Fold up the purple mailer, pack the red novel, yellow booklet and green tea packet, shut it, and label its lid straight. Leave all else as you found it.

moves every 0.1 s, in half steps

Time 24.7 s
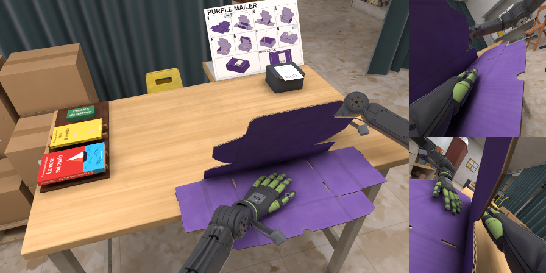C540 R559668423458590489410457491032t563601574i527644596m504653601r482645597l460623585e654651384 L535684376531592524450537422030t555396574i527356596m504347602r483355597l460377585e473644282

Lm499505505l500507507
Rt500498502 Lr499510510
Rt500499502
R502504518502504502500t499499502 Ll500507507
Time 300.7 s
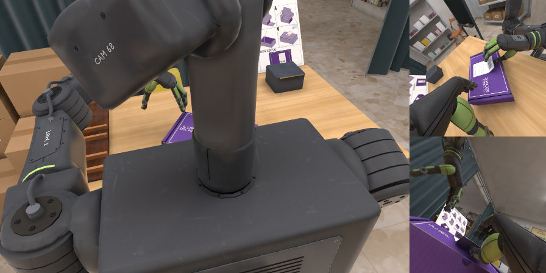C540 R497643417534545583515411542021t515528624i521564625m504564625r488565622l472567609e550662353 L459635442488599493401488497096t515512623i521394624m504394626r488393622l472397603e422590378

Rt499499500
hold
hold
hold
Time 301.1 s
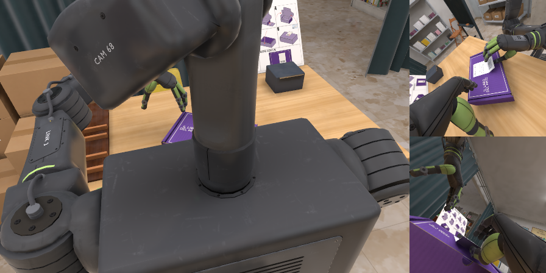C540 R497644417534545583515411542022t515527624i521564625m504564625r488565622l472567609e550662353 L459635442488599493401488497096t515512623i521394624m504394626r488393622l472397603e422590378

hold
hold
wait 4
Rt500500501
hold
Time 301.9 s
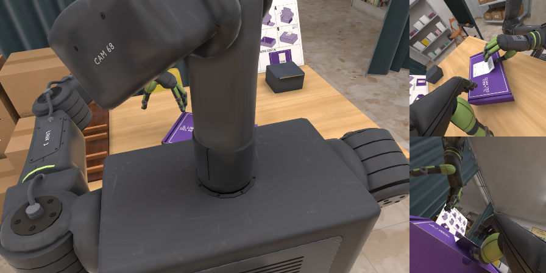C540 R497644417534545583515411542022t515527625i521564625m504564625r488565622l472567609e550662353 L459635442488599493401488497096t515512623i521394624m504394626r488393622l472397603e422590378

hold
hold
hold
hold
Rt499500499
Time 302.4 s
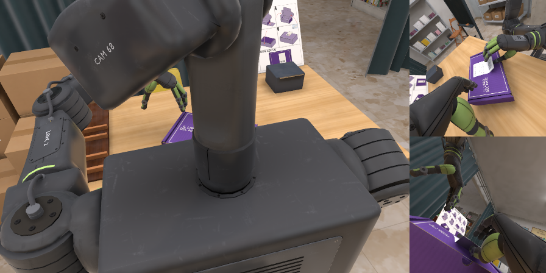C540 R497644417534545583515411542022t515527625i521564625m504564625r488565622l472567609e550662353 L459635442488599493401488497096t515512623i521394624m504394626r488393622l472397603e422590378

hold
hold
hold
hold
